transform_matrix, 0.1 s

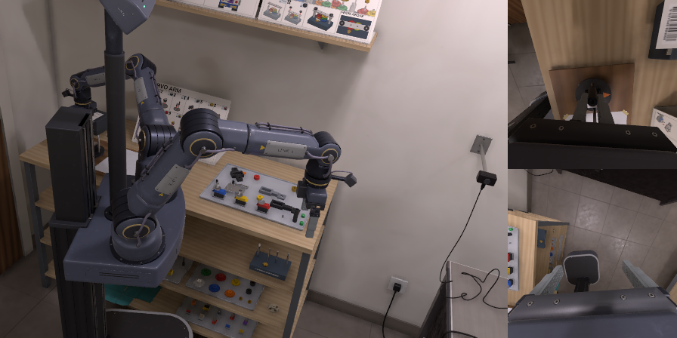R 527 -188 360, 0 0 -100, 0 -100 0, 110. L -315 608 120, 0 0 -100, 49 87 0, 16. Base. Camera 272 -1218 1136, 7 85 -52, 99 -1 13
right matrix: 1.000 -0.001 0.000 0.527 -0.001 -1.000 -0.002 -0.188 0.000 0.002 -1.000 0.360; gripper: 0.110
left matrix: -0.869 0.495 -0.004 -0.315 0.495 0.869 -0.003 0.608 0.002 -0.004 -1.000 0.120; gripper: 0.016
base: 0.000 0.000 0.000

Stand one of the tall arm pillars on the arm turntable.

right matrix: 1.000 -0.001 0.000 0.527 -0.001 -1.000 -0.001 -0.188 0.000 0.001 -1.000 0.360
left matrix: -0.869 0.495 -0.005 -0.316 0.495 0.869 -0.002 0.608 0.003 -0.004 -1.000 0.100; gripper: 0.008
